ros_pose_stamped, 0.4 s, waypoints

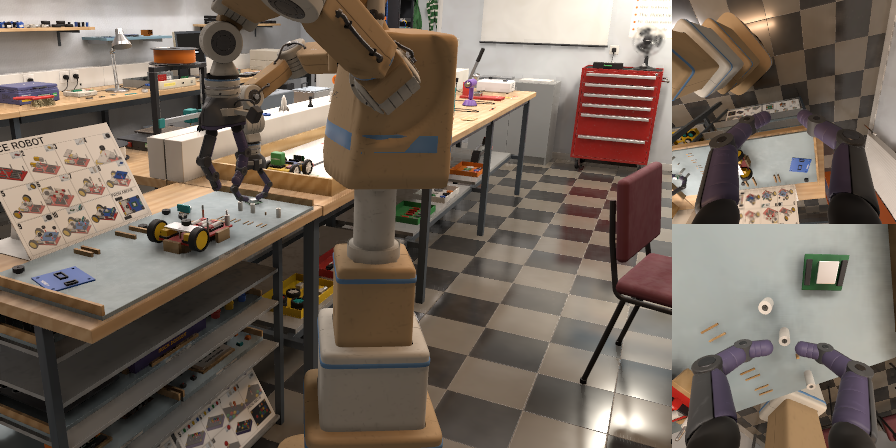R 318 -420 46, 0 0 -100, -86 -50 1, 23, tips 0 -20 130, 0 20 131. L 308 307 301, 0 0 -100, 63 78 0, 31, tips 0 24 146, 0 -23 147. Base. Camera 181 1412 588, -6 -95 -32, -100 6 2
right_pose: {position: {x: 0.3178, y: -0.4197, z: 0.0460}, orientation: {x: 0.867, y: -0.499, z: -0.001, w: 0.003}}
right_gripper: {position: 0.0226}
right_thumb: {thumb_x: 0.0000, thumb_y: -0.0197, thumb_z: 0.1304}
right_index: {index_x: 0.0000, index_y: 0.0195, index_z: 0.1308}
left_pose: {position: {x: 0.3083, y: 0.3072, z: 0.3012}, orientation: {x: 0.332, y: 0.943, z: -0.002, w: 0.001}}
left_gripper: {position: 0.0306}
left_thumb: {thumb_x: 0.0000, thumb_y: 0.0239, thumb_z: 0.1458}
left_index: {index_x: 0.0000, index_y: -0.0233, index_z: 0.1468}
base: {forward: 0.0000, left: 0.0000, turn_left: 0.000}

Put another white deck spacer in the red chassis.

right_pose: {position: {x: 0.3160, y: -0.4191, z: 0.0198}, orientation: {x: 0.867, y: -0.499, z: -0.002, w: -0.003}}
right_gripper: {position: 0.0227}
right_thumb: {thumb_x: 0.0000, thumb_y: -0.0198, thumb_z: 0.1304}
right_index: {index_x: 0.0000, index_y: 0.0196, index_z: 0.1307}
left_pose: {position: {x: 0.3082, y: 0.3073, z: 0.3012}, orientation: {x: 0.332, y: 0.943, z: -0.002, w: 0.001}}
left_gripper: {position: 0.0309}
left_index: {index_x: 0.0000, index_y: -0.0237, index_z: 0.1470}
base: {forward: 0.0000, left: 0.0001, turn_left: 0.000}
